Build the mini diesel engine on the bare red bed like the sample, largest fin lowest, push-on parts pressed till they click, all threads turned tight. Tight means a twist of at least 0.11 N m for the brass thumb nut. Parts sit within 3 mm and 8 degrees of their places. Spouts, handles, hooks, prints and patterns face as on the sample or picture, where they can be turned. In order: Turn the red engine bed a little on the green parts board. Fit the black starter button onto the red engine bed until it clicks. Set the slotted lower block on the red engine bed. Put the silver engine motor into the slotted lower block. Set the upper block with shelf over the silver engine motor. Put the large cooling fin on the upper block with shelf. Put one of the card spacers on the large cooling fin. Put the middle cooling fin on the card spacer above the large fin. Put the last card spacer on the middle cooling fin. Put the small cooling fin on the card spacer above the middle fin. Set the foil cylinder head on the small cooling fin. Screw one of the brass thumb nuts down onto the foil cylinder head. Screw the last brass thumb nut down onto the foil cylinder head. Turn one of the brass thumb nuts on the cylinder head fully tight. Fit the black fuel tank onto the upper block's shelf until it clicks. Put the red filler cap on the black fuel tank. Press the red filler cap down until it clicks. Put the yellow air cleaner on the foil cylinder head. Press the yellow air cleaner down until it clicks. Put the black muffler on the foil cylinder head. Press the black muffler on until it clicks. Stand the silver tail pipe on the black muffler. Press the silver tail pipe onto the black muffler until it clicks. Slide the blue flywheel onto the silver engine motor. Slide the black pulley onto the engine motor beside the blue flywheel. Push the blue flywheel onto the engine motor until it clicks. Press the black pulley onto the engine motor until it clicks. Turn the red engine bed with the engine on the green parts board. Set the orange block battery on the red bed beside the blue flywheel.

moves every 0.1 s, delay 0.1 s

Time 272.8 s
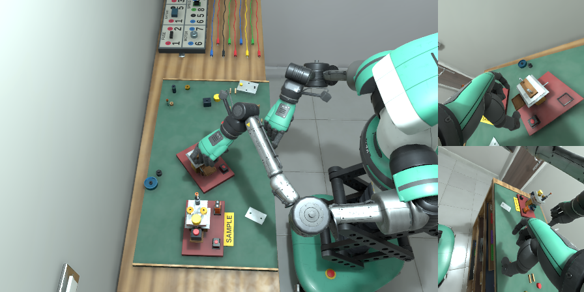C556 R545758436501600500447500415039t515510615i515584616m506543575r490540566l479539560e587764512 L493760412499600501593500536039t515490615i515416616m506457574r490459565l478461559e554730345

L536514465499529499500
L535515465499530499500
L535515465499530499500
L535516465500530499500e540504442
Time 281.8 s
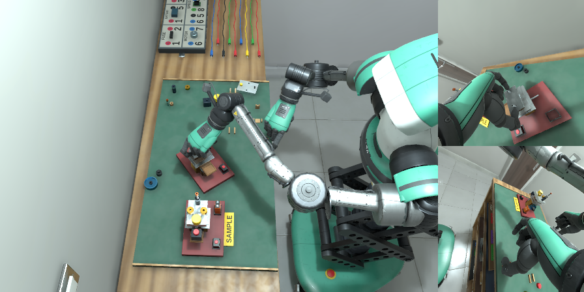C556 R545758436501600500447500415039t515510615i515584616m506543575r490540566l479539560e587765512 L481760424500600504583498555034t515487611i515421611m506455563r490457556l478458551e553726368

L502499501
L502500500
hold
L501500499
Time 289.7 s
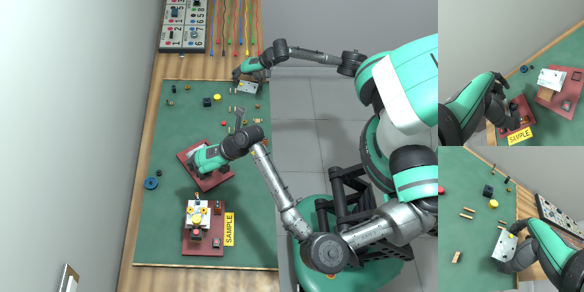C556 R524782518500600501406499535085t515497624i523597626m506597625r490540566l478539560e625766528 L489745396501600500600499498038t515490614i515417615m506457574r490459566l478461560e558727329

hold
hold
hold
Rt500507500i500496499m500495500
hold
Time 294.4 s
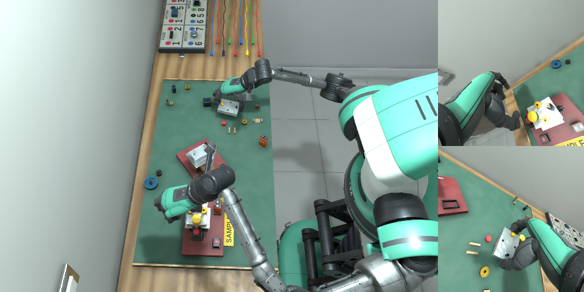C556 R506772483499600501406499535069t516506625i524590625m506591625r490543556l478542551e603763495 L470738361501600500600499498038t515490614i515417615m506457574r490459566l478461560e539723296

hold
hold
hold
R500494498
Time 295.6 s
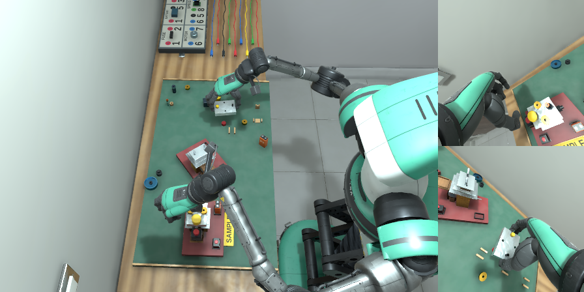C556 R500759471499600500401499485069t516506625i524590625m506591625r490543556l478542551e592756497 L470738361501600500600499498038t515490614i515417615m506457574r490459566l478461560e539723296

R491489479500469500500
R491490479499469500500
R490490478499469500500
R490491478500469500500
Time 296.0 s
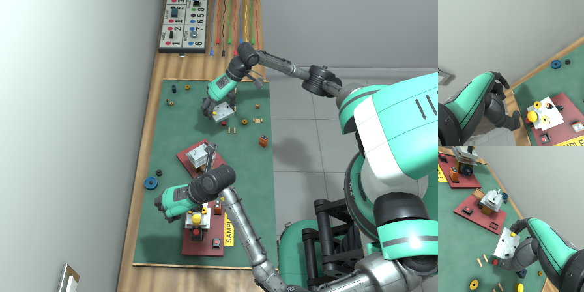C556 R496755462499600500417500444069t516506625i524590625m506591625r490543556l478542551e582754494 L470738361501600500600499498038t515490614i515417615m506457574r490459566l478461560e539723296

R490491478500469500500
R491492478500469500500
R491491478499469500500
R491492478499469501500e469488482
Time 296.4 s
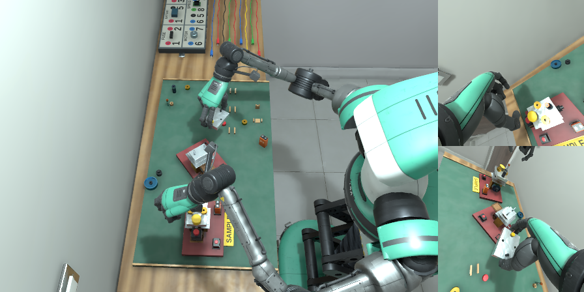C556 R492752453500600500450500414069t516506625i524590625m506591625r490543556l478542551e569751488 L470738361501600500600499498038t515490614i515417615m506457574r490459566l478461560e539723296

R490492478500469501500e472479487
R490493478500469500500e474471490
R491493478500469500500e475469489
R491493478500469500500e475468485
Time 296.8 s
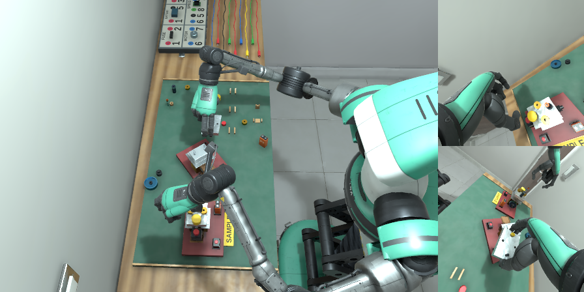C556 R488749443499600500492500400069t516506625i524590625m506591625r490543556l478542551e557741482 L470738361501600500600499498038t515490614i515417615m506457574r490459566l478461560e539723296

R490493478500469501500e475468480
R490493478500469500500e474467474
R489494476500470500500e475467469
R488496473500476501500e477473467
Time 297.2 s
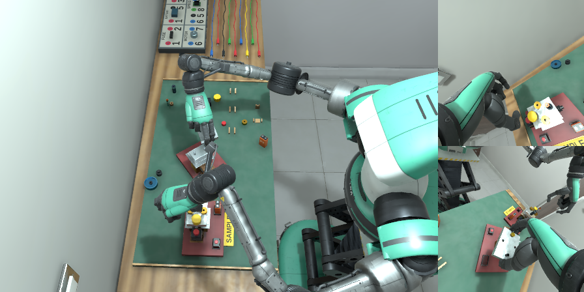C556 R484746434500600499536500407069t516506625i524590625m506591625r490543556l478542551e547727472 L470738361501600500600499498038t515490614i515417615m506457574r490459566l478461560e539723296

R487499471500482501500e480480464
R491506479500490501500
R496510489
R499509498500500500500
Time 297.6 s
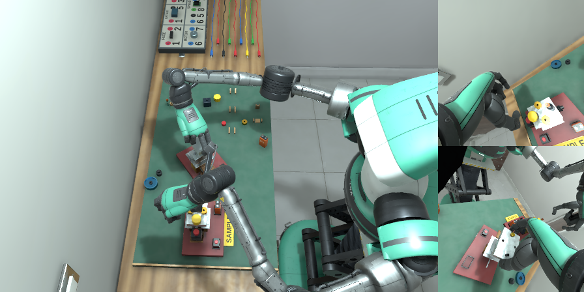C556 R480748425499600499551500414069t516506625i524590625m506591625r490543556l478542551e542723462 L470738361501600500600499498038t515490614i515417615m506457574r490459566l478461560e539723296

hold
hold
hold
hold
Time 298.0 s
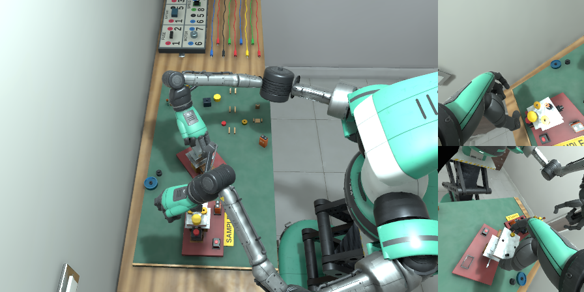C556 R480749425499600499551500414069t516506625i524590625m506591625r490543556l478542551e542724462 L470738361501600500600499498038t515490614i515417615m506457574r490459566l478461560e539723296

hold
hold
R500501500500499499500
R498503499499498497500
R498504498
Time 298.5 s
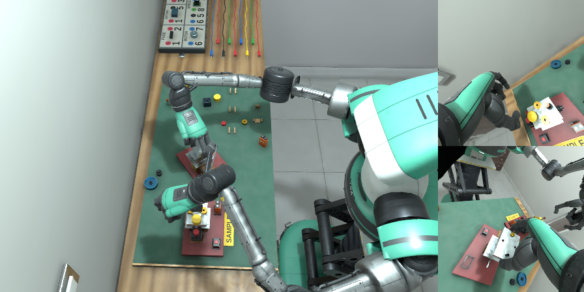C556 R480750425501600499552499415069t516506625i524590625m506591625r490543556l478542551e541723460 L470738361501600500600499498038t515490614i515417615m506457574r490459566l478461560e539723296

R499504498499500498500
R500505500
R500505500500500500500
R500505500
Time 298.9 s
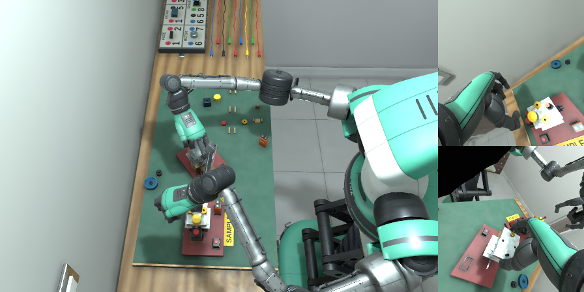C556 R479752425502600498552497415069t516506625i524590625m506591625r490543556l478542551e540724459 L470738361501600500600499498038t515490614i515417615m506457574r490459566l478461560e539723296

R500505500
R501505500
R501505500
R501505500
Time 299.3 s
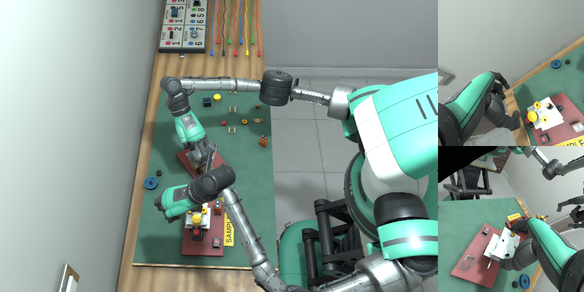C556 R480754425502600498552497415069t516506625i524590625m506591625r490543556l478542551e541725460 L470738361501600500600499498038t515490614i515417615m506457574r490459566l478461560e539723296

R500505500
R500505500
R500506500
hold
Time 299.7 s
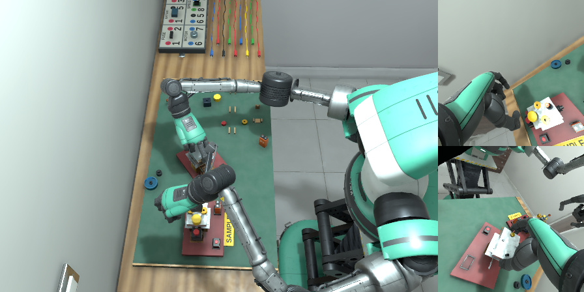C556 R479756425502600498552497415069t516506625i524590625m506591625r490543556l478542551e541726460 L470738361501600500600499498038t515490614i515417615m506457574r490459566l478461560e539723296

R500502500
hold
hold
hold
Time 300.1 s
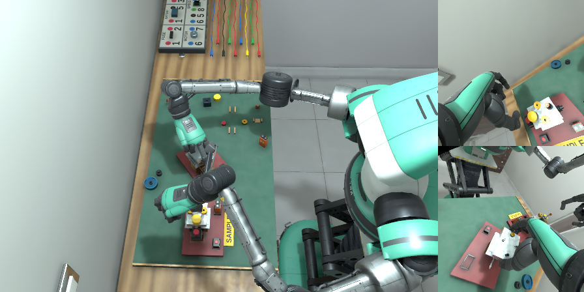C556 R479757425502600498552497415069t516506625i524590625m506591625r490543556l478542551e541727460 L470738361501600500600499498038t515490614i515417615m506457574r490459566l478461560e539723296

Rt500506500i500497500m500497500
Rt501500500i500499500m500499500
Rt500499500i500501500m500501500
Rt500499500i500502500m500502500
Rt500499500i500502500m500503500
Rt500498500i500503500m500503500
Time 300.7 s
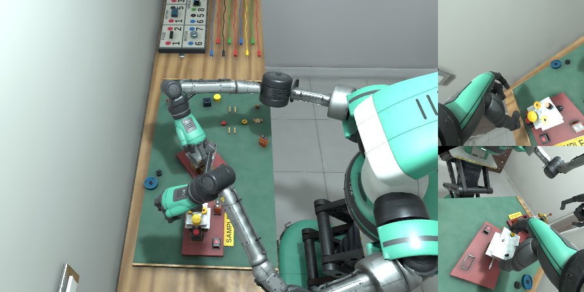C556 R479757425502600498552497415075t516504625i524592625m506593625r490543556l478542551e541727460 L470738361501600500600499498038t515490614i515417615m506457574r490459566l478461560e539723296

Rt500497500i500503500m500503500
Rt500497500i500502500m500501500r500499501l500500501
Rt499497500r500498504l501498504
Rm500499500r500499503l500499503
Rr500499506l500499504
